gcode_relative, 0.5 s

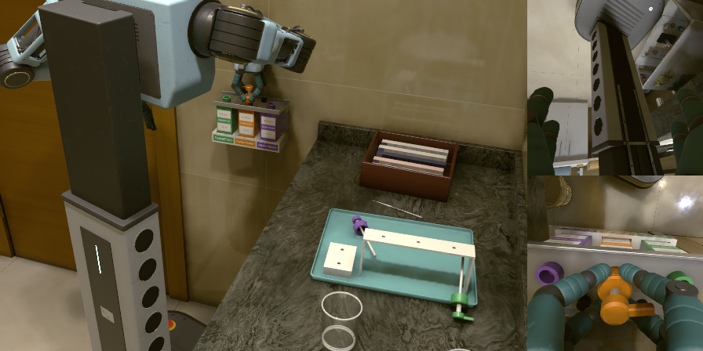R 488 60 954, 0 0 -100, -39 92 0, 6, tips 19 -11 130, 19 11 130, -19 11 130, -19 -11 130. L 156 229 924, -41 -39 -82, 54 -83 13, 112, tips 19 66 131, 19 -66 131, -19 -66 131, -19 66 131. Base. Camera -816 -959 1644, 69 51 -51, 60 -80 1

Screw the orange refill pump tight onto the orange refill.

T1 G91 G1 X-0.1 Y-0.3 Z0.6 A-0.1 B0.1 C23.1 S0.0
